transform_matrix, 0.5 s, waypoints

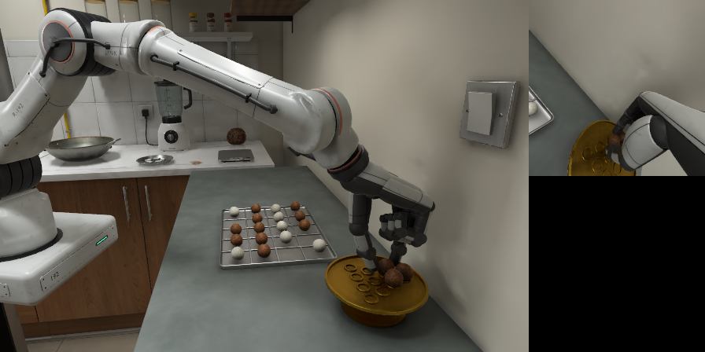R 847 -31 82, 8 -7 -99, 88 47 4, 11, tips 22 43 177, 22 88 179, 9 63 91, -14 60 82, -31 58 74. Base. Camera 727 -586 397, -16 94 -29, 99 16 -2
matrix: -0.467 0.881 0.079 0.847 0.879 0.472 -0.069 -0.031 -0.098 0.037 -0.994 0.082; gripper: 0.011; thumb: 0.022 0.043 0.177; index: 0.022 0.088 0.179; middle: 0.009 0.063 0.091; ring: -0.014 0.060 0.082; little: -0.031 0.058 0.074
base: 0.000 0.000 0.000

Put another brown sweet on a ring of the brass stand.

matrix: -0.467 0.880 0.080 0.848 0.878 0.473 -0.070 -0.031 -0.100 0.038 -0.994 0.081; gripper: 0.017; thumb: 0.022 0.040 0.177; index: 0.022 0.093 0.179; middle: 0.009 0.064 0.092; ring: -0.015 0.060 0.082; little: -0.030 0.058 0.074
